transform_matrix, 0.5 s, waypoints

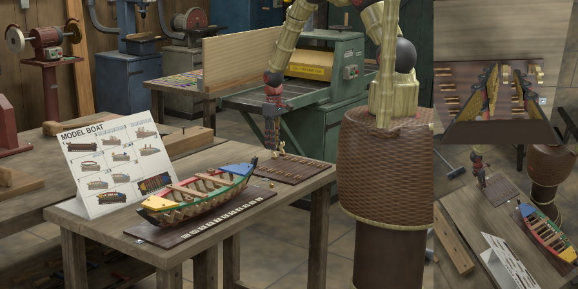R 590 -115 65, -3 0 -100, 3 -100 0, 27. Camera -837 1945 828, 62 -73 -29, -77 -64 0
matrix: 0.999 0.025 -0.035 0.590 0.025 -1.000 0.002 -0.115 -0.035 -0.003 -0.999 0.065; gripper: 0.027

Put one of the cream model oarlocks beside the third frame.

matrix: 0.999 0.025 -0.033 0.590 0.026 -1.000 0.001 -0.115 -0.033 -0.002 -0.999 0.056
